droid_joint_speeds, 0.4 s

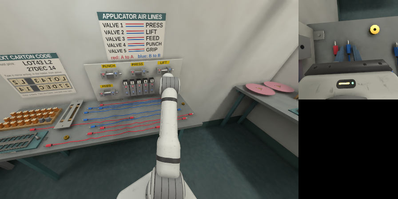R joints 35 50 68 -34 58 90, 577 -493 17, -16 -47 -87, -95 30 1, 26. Torso joints 375. Base. Head -29 37. Camera 0 107 601, 70 -39 -60, -49 -87 0

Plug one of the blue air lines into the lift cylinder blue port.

[0.00, 0.00, -0.01, 0.00, 0.00, 0.00, 1.00, 0.000, 0.000, 0.000, 0.000, 0.00, 0.00]
